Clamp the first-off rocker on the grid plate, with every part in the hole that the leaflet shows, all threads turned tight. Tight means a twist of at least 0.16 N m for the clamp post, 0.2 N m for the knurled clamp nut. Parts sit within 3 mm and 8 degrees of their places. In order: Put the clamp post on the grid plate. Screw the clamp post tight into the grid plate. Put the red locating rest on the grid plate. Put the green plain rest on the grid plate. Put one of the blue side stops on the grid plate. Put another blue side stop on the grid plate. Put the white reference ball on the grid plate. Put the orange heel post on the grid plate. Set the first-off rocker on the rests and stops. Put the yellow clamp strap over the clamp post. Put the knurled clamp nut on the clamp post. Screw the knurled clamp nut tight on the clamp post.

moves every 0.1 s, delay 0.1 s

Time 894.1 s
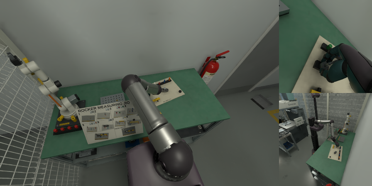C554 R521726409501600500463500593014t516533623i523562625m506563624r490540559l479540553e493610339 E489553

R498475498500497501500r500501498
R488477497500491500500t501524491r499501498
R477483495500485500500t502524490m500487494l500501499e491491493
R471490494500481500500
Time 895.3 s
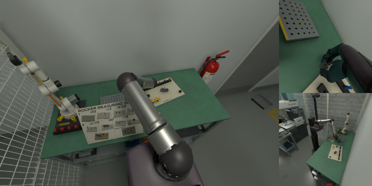C554 R499716405501600501418500557015t515532623i524561625m506563624r490543556l478541551e489605336 E489553

R474498495500478501500
R474499494500478501500
R474499494500477500500
R474499494500477500500
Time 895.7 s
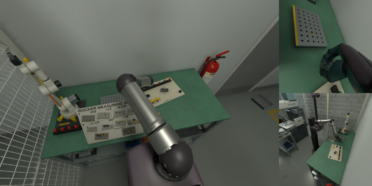C554 R490716403500600501405500533015t515532624i524561625m506563624r490543556l478541551e488608336 E489553

R474499495500478500500
R474499495500478500500
R474499494500478500500t502519493i498491497m500490496
R474499494500478500500
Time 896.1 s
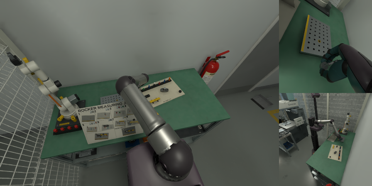C554 R480716401501600501400500506015t515532624i524561625m506563624r490543556l478541551e487612336 E489553

R474499494500478501500
R475499495500478501500t502520493
R475499495500478501500t502521492i499490496m499489495
R475499495500478500500
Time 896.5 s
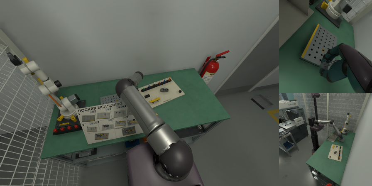C554 R471716400500600501402500479015t515532624i523562625m506563624r490543556l478541551e487616336 E489553

R473500494500478500500
R469501493500479500500
R466502493500482500500t502523491i498489496m500488495
R470504493500488500500t502525490i498487496m500486494
